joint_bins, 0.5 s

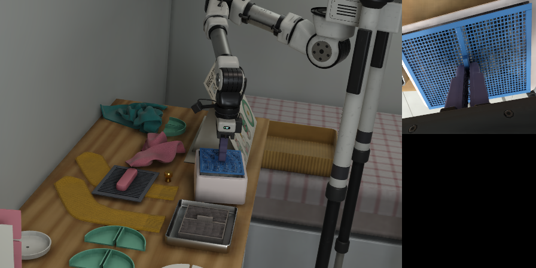R joints 5 105 -109 134 -92 66 -79, 425 288 104, 0 1 -100, 43 -90 -1, 5. Torso joints 672. Base. Camera -194 1901 870, 36 -85 -38, -90 -42 8

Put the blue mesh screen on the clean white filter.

124 123 118 125 117 126 130 0 128 128 128 128
